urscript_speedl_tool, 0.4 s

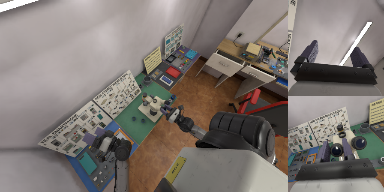R 146 656 233, -72 16 67, 69 12 71, 35. L -255 514 50, -90 -16 41, -1 -93 -37, 94. Base. Camera 972, 0 89 46, 100 0 0

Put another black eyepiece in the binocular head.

speedl(in_tool([-0.007, 0.001, 0.008, 0.00, 0.00, 0.00]), a=5) # right
rq_move(129) # right
speedl(in_tool([0.000, 0.000, 0.000, 0.00, 0.00, 0.00]), a=5) # left
rq_move(1) # left
set_base([0.000, 0.000, 0.000])
